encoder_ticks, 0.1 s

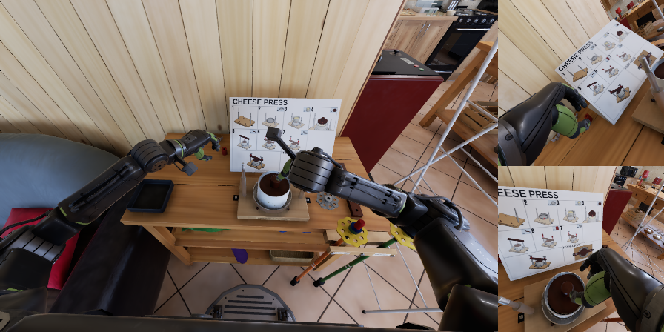R joints 55 32 -63 130 23 -112 118, 451 -97 180, 28 33 -90, 75 -66 -1, 29, tips 15 16 124, 15 77 125, 7 44 74, -10 40 65, -21 40 58. L joints 36 48 -41 113 41 -44 22, 544 147 162, 38 -24 -90, -78 45 -45, 23, tips 15 -28 124, 24 -65 125, 6 -66 125, -10 -40 66, -21 -39 60. Torso joints 437. Base. Head 2 49. Camera 100 3 603, 66 2 -75, 3 -100 0
2672,2411,1335,3524,2313,772,3390,29,15,16,124,15,77,125,7,44,74,-10,40,65,-21,40,58,2462,2593,1580,3329,2516,1551,2299,23,15,-28,124,24,-65,125,6,-66,125,-10,-40,66,-21,-39,60,437,0,0,2048,2070,2603

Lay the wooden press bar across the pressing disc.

2849,2397,1228,3444,2484,730,3502,29,15,15,124,15,77,125,7,44,74,-10,40,65,-21,40,58,2463,2593,1580,3330,2517,1549,2300,22,15,-28,124,24,-65,125,6,-66,125,-10,-40,66,-21,-39,60,436,0,0,2048,2068,2603
